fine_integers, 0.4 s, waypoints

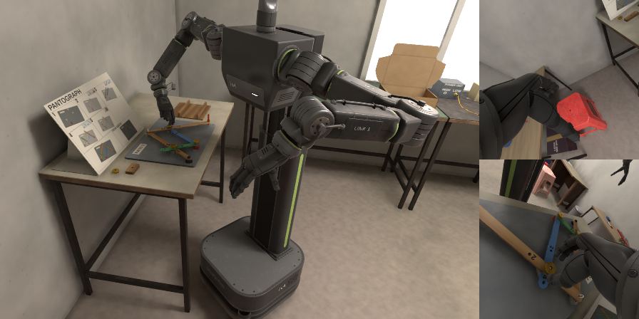R 179 -457 67, -1 0 -100, 15 99 0, 35, tips 12 16 104, 20 63 105, 5 63 105, -8 34 54, -18 33 49. L 398 371 278, 0 0 -100, -87 50 0, 81, tips 13 10 103, 18 -89 104, 3 -90 105, -11 -90 102, -24 -88 86. Base. Camera 804 773 699, -56 -64 -52, -77 63 6
17920,-45737,6651,-2289,-31232,-42,3464,1207,1569,10432,1978,6281,10524,500,6307,10519,-801,3362,5366,-1768,3328,4925,39809,37079,27841,-15735,27190,2,8060,1263,1034,10330,1774,-8905,10425,337,-8956,10524,-1054,-9010,10210,-2367,-8789,8573,0,0,0

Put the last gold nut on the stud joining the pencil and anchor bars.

17864,-45720,11528,-2273,-31224,-44,3522,1188,1584,10419,1977,6295,10526,496,6255,10514,-801,3362,5566,-1743,3333,4922,39802,37081,27846,-15714,27153,32,8060,1263,1033,10330,1774,-8905,10425,337,-8956,10524,-1054,-9010,10210,-2367,-8789,8573,-4,22,1
